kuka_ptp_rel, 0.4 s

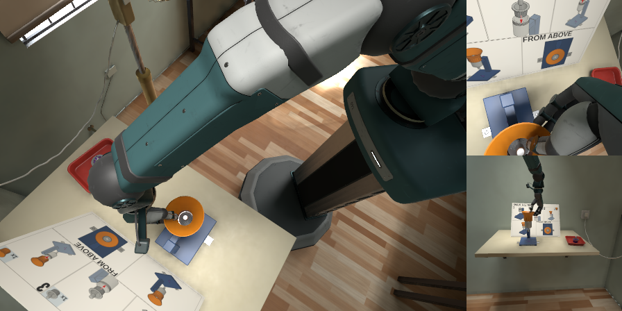R joints -10 54 80 46 22, 599 117 216, -59 13 -80, 78 -17 -61, 14, tips 15 32 125, 21 61 125, 4 62 126. Torso joints 799. Base. Camera 531 220 787, -18 -36 -92, -97 20 11

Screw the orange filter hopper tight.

PTP_REL {A1 -5.58, A2 1.13, A3 -2.34, A4 1.26, A5 -42.55}
GRIP(14.3)
